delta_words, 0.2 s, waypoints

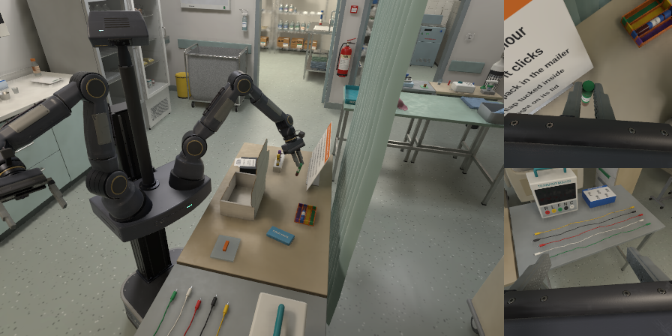R -544 543 594, 65 53 -54, -58 -12 -81, 110. L 264 808 1292, 39 85 -34, -79 13 -60, 16. Base. Camera 1771, 1 55 84, 100 -3 0

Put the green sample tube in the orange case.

R right 0 tipaway 0 L right 4 down 4 near 59 tipaway 10 cw 10 tipleft 3 close 16
